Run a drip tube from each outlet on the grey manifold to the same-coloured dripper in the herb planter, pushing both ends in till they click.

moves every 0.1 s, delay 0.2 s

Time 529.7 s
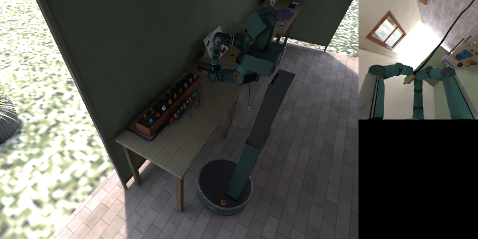C547 R614659577587526542452525584005t500480639i503502635m492505634e559715563

B562498493
B556498494
B547498496
B535498497
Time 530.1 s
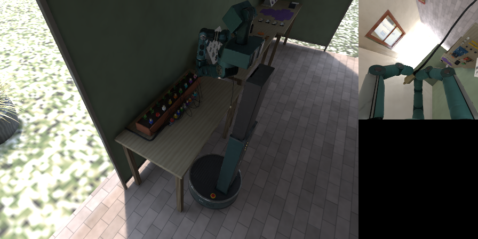C547 R593659592588526541453525585005t500480639i503502635m492505634e538715579

B523498498
hold
hold
hold
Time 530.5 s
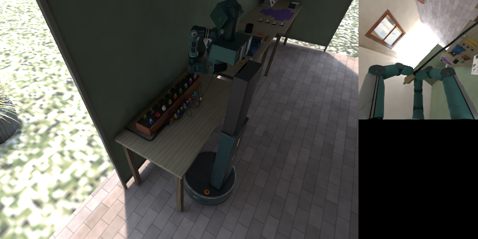C547 R582660601588526540454525585005t500480639i503502635m492505634e526715588

hold
hold
hold
hold
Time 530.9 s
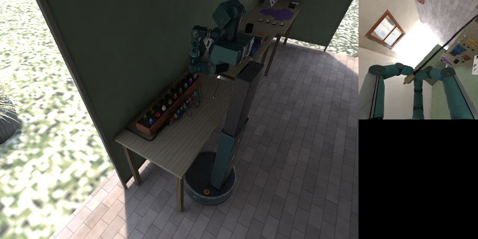C547 R584659599588526540454525585005t500480639i503502635m492505634e526715589

hold
hold
B500500500
hold
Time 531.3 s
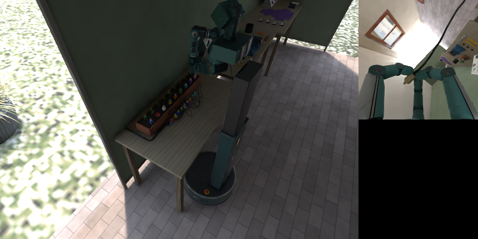C547 R583659600588526540454525585005t500480639i503502635m492505634e525715588

hold
hold
hold
hold
